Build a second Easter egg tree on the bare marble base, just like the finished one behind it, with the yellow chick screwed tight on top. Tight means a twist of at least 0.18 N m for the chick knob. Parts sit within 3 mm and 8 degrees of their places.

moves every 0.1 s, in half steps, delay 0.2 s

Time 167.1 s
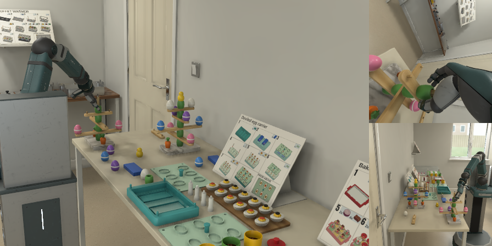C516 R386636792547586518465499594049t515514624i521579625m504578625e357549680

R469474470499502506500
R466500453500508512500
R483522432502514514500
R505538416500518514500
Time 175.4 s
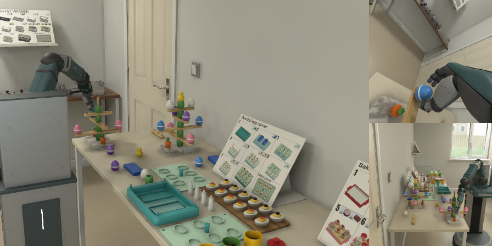C516 R373645817526596505481500598049t515515625i521579626m504579626e357567704

R489460429
R487472407498502502500
R487482395498504502500
R490492388498504502500
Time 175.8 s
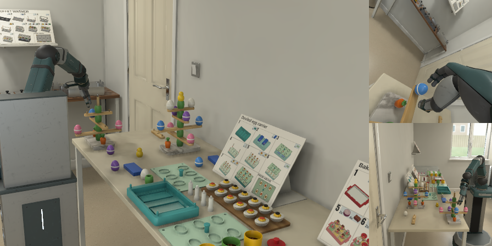C516 R371635806526597506480499598049t515515625i521579626m504579626e355558694

R494498388498504502500
R497506391498506502500
R500512399498506502500
R504512420498506502500
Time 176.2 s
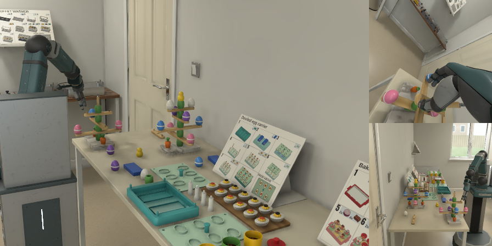C516 R369634782524597505483499599049t515515625i521579626m504579626e353546675

R504512447496506503500
R502508473
hold
hold
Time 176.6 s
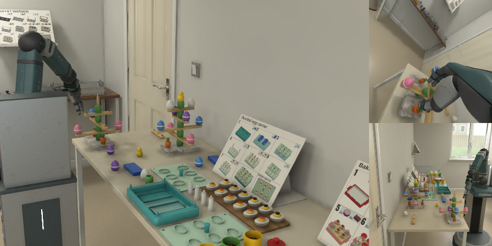C516 R369636767523597504487499599049t515515625i521579626m504579626e352542661

hold
B500500498
B500500491
B500500477
R502500500 B500500460
